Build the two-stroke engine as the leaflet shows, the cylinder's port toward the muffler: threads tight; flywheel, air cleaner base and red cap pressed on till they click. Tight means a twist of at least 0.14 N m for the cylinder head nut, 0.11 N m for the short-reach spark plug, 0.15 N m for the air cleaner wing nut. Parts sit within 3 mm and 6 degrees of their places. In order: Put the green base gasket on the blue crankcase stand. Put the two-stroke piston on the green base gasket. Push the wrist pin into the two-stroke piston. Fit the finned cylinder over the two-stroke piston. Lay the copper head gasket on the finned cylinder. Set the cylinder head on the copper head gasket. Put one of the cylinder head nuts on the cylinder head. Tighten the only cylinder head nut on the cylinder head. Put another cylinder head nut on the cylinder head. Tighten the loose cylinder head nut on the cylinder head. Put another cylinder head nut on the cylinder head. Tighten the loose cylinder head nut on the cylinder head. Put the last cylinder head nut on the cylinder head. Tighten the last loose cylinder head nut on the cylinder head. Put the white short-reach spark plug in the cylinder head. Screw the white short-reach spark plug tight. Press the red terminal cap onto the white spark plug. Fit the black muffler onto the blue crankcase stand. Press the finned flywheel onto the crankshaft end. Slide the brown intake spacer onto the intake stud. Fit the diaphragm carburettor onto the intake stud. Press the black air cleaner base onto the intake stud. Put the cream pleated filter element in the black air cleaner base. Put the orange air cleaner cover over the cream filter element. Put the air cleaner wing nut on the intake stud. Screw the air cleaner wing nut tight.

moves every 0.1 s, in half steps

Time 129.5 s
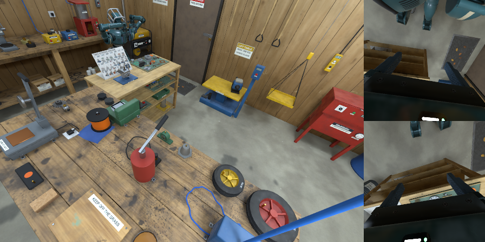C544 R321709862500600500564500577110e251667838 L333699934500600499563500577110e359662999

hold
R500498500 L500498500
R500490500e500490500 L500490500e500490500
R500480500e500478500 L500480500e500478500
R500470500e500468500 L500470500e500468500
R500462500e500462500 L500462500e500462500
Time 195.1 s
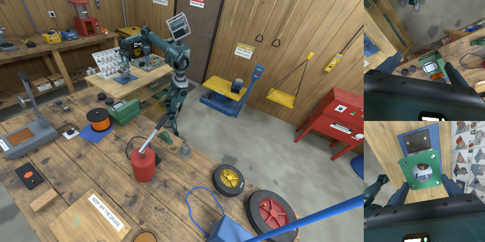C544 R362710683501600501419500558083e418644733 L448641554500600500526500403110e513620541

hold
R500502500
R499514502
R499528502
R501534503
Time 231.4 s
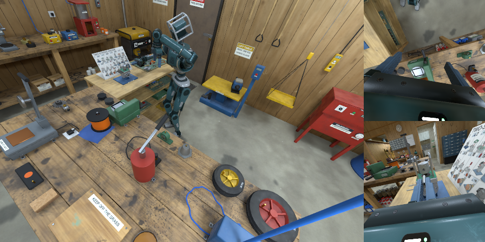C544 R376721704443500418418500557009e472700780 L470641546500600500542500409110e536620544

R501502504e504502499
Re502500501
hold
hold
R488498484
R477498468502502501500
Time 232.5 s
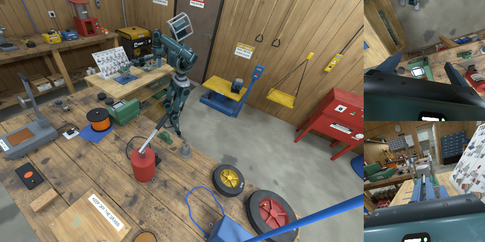C544 R368721693442500418418500558009e463705774 L470641546500600500542500409110e536620544

hold
hold
hold
R500500500
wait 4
R501500498501502498500
R502500494503504499500
R501502490503508499500
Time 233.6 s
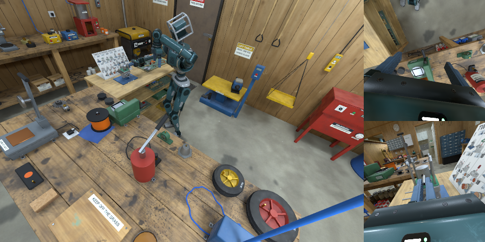C544 R368721692441501419419500559009e463705774 L470641546500600500542500409110e536620544

R501502490503508499500
R503502490503508499500
R500500492503506499500
R495500490
R493500489
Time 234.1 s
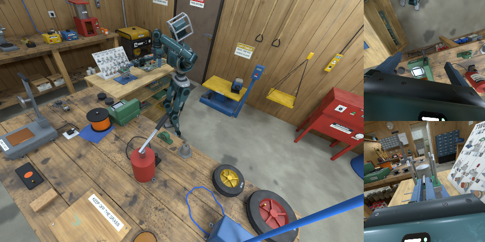C544 R368722689437503423423499563009e463706773 L470641546500600500542500409110e536620544

R492502491
R494502494
R494500494
R494500492
R492500491
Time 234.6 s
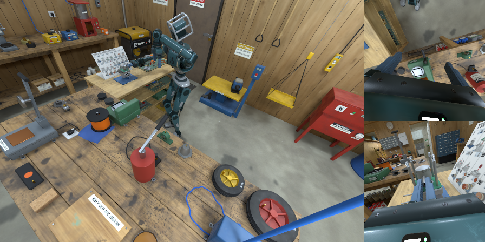C544 R366722687437503423423499563009e461707771 L470641546500600500542500409110e536620544

R492500491
R494500492
R494500492
R494500492
R494500492
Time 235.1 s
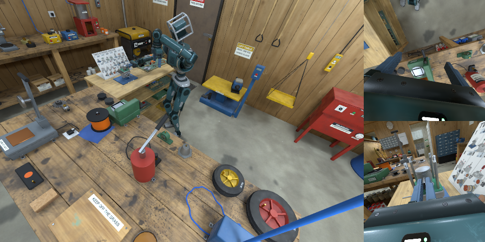C544 R364722685437503423423499563009e459707770 L470641546500600500542500409110e536620544

R492500491
hold
hold
hold
R500500500500500500510
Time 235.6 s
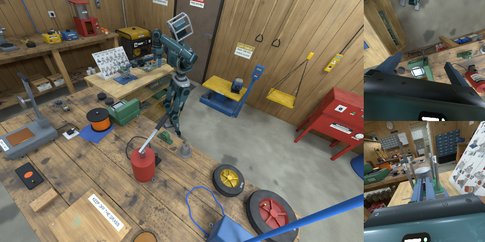C544 R363722684437503423423499563009e458707769 L470641546500600500542500409110e536620544

R498500499500500500508
hold
R500500500
R503500503
R511500512
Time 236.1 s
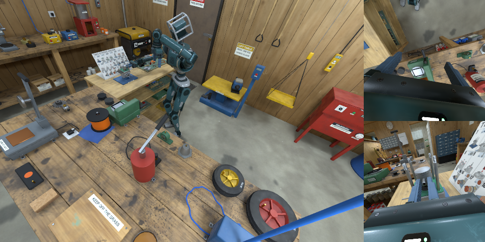C544 R363722684437503423423499563017e458707769 L470641546500600500542500409110e536620544

R517498520
R514500517
R508500509
R503500503
hold
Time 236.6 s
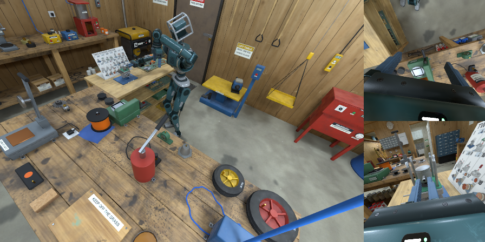C544 R366722687437503423423499563017e461707772 L470641546500600500542500409110e536620544

hold
R500500500500500500484
hold
hold
hold
R498500499
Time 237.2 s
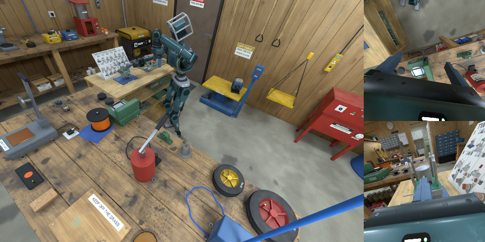C544 R366722687437503423423499563000e461707772 L470641546500600500542500409110e536620544

R495500494
R492500491
R491500489
R491500489
R491502489
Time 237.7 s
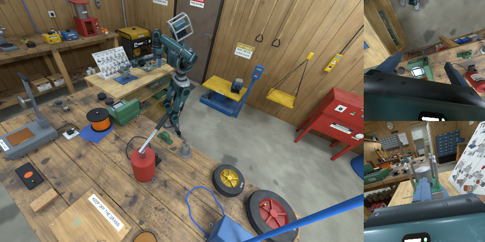C544 R364722685437503423423499563000e459707770 L470641546500600500542500409110e536620544

R491500489
R494500492
R495500496
hold
hold
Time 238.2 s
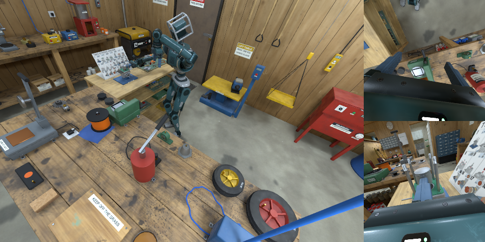C544 R362722683437503423423499563000e457708769 L470641546500600500542500409110e536620544

hold
R514500517
R527500540501500498500
R530498558500494492500
R525496569498488485540
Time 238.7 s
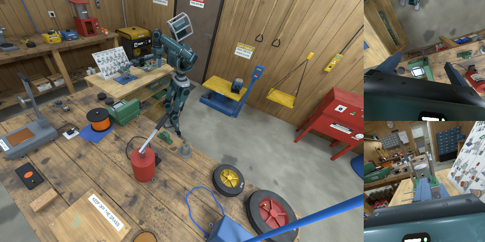C544 R367722693439506421421502561000e462704774 L470641546500600500542500409110e536620544

R522494589502480473540e497394562
R525492608505472464540e483358562
R528488618507466458540e470354541
R530490617511462457540e465380516
R532492617518458457540e464414501
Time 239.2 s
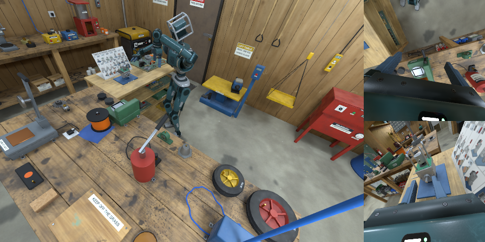C544 R375720722469529409412528538043e458672786 L470641546500600500542500409110e536620544

R536494620523458459540e461440490
R536498625528462465540
R535498628534466471540
R537502629541472477539
R534504630547478483500
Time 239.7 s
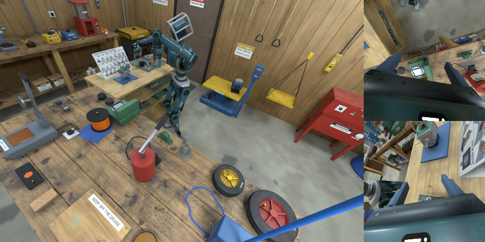C544 R384720755508559419413544524088e447658782 L470641546500600500542500409110e536620544

R534508632552486489500e507500504
R532510632552494493500
R526514611547500498500
R519514588540506500500e534556517
R516514576535508501500
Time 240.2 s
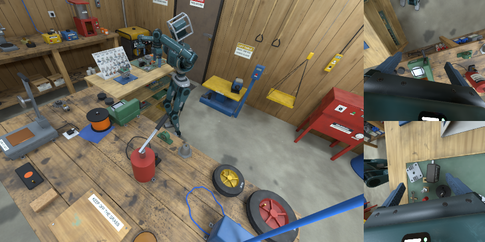C544 R391722784512586450415534539104e454666785 L470641546500600500542500409110e536620544

R519516588539510502500
R524522610547518502500
R529530627551526504500
R530534631549528505500
R530538625542526505500
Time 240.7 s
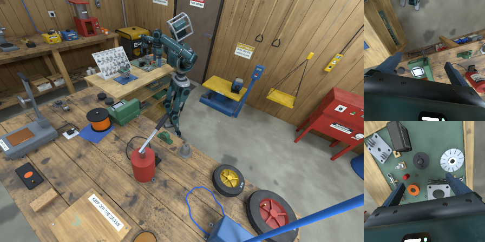C544 R398729815503599487424510564104e462674787 L470641546500600500542500409110e536620544

R528544610532522504500
R523544587520514504500
R516542557510506503500
R509532532
R504516514
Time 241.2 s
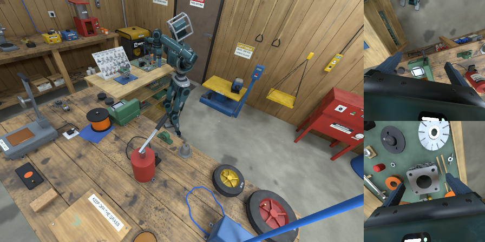C544 R403738831500600499430501571104e463676787 L470641546500600500542500409110e536620544

hold
hold
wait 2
R511510506505502497500
R522522511508502496492
R518534508
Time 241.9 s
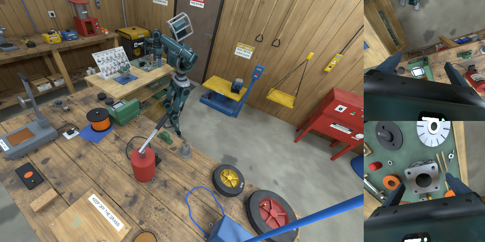C544 R405740833502600503430499571104e464677788 L470641546500600500542500409110e536620544

R508538502
R500528500
R498516499
hold
hold
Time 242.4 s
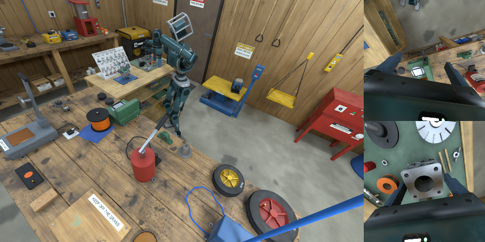C544 R406747833502600503430499571096e464679787 L470641546500600500542500409110e536620544

R499500502500502500500
R500500500500502500477
R500500500
hold
hold
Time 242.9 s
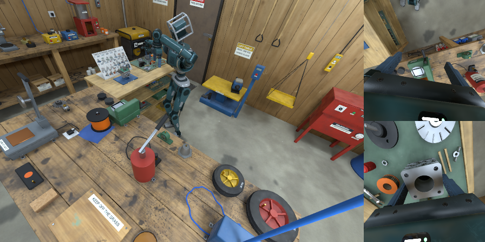C544 R406747833502600503431499572084e464679787 L470641546500600500542500409110e536620544

hold
hold
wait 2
R500478500
R494456500
R472446495
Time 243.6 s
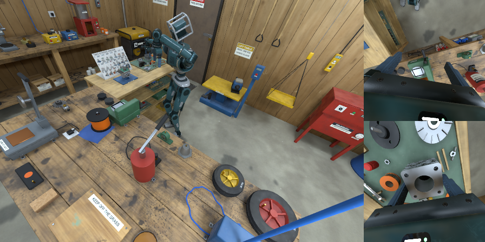C544 R405742833502600503431499572084e464677788 L470641546500600500542500409110e536620544

R451448489
R445456481
R449466476e459456489
R454474473e460442487
R455472475e454424481
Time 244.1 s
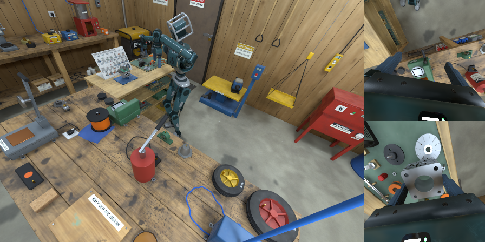C544 R391733827502600503431499572084e453665785 L470641546500600500542500409110e536620544

R447466456501494503500
R433458426501488503500
R437456400499476502500
R449458390500466500500
R460460387500456500500
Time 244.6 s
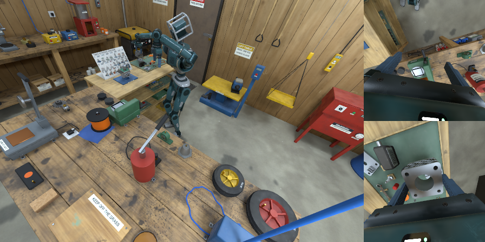C544 R376723804500600504417498556084e447655782 L470641546500600500542500409110e536620544

R470460383498448499500
R477460380498442499500
R484460378500438500500
R488462377500436500500
R490462377498434499500
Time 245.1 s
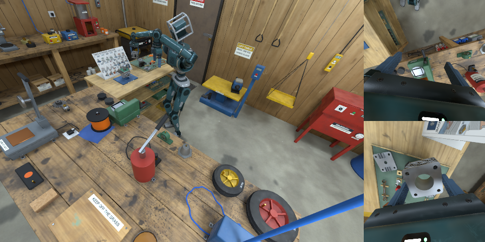C544 R371713772499600504400499503084e446647780 L470641546500600500542500409110e536620544

R493462376498432499500
R495462377498432499500
R497462375500434500500
R499460378500438500500
R497460377499442497500
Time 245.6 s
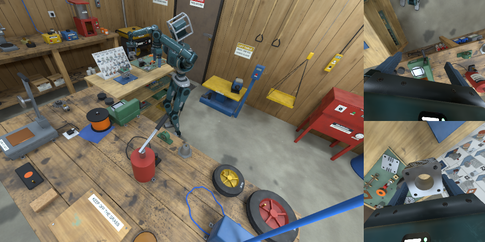C544 R370704739498600502416500445084e438635770 L470641546500600500542500409110e536620544

R495458377499446497500
R494458379498454499500
R492456380498462499500
R485456380498474499500
R481456381498486499500
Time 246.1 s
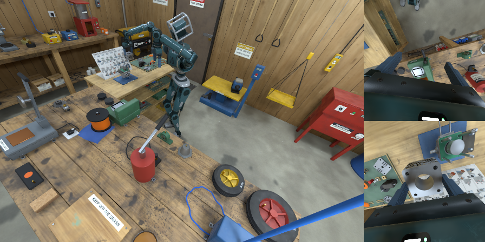C544 R367693706500600501440501420084e428624751 L470641546500600500542500409110e536620544

R473460387
R464464394
R460480414e468510416
R461498437e469532440
R470518468e474538469
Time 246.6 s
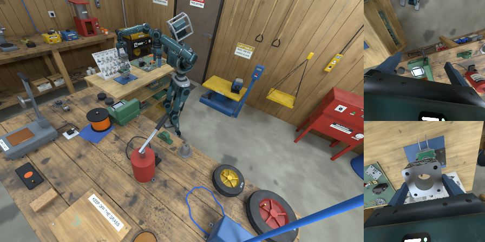C544 R357689683500600501441501419084e419625728 L470641546500600500542500409110e536620544

R483532488
R494526498
R499510502
hold
hold
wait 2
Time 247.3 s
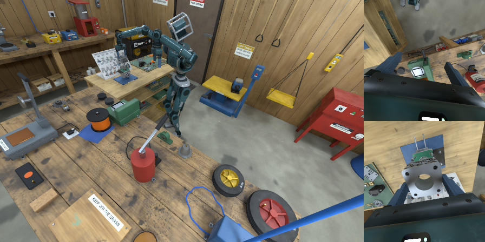C544 R356694682500600501441500419084e416629727 L470641546500600500542500409110e536620544

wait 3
R503498499
R504498495
R507496492
R507496490499498502500
R507496490
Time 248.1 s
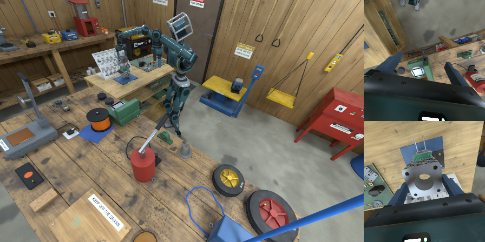C544 R357694681499600500441500419084e417628727 L470641546500600500542500409110e536620544

R507498492
R507498492e499504502
R507500492501500503500
R506504495
R503506499
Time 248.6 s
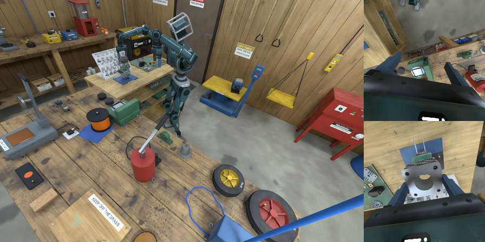C544 R359695679498600501442499419084e417628727 L470641546500600500542500409110e536620544

R499508502
R499508502
R500508500
R500508500
R500508500
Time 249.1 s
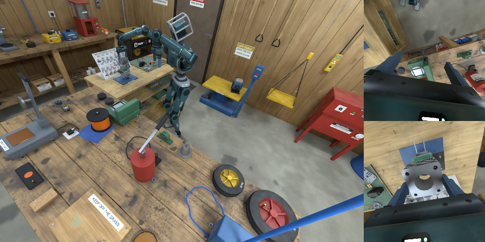C544 R358698679498600501442500419084e416630727 L470641546500600500542500409110e536620544

R500508500
R500508500
R500508500
R500508500
R500508500
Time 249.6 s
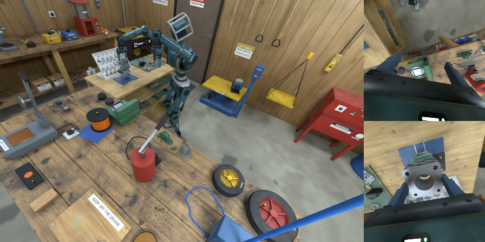C544 R358701679498600501442500419084e416631727 L470641546500600500542500409110e536620544

R500508500
R500510500
R500508500
R500508500
R500508500
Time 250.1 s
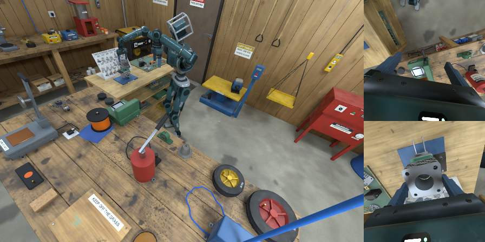C544 R358704679498600501442500419084e415632727 L470641546500600500542500409110e536620544

R500506500
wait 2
R500498500
hold
R500502500
R499516502
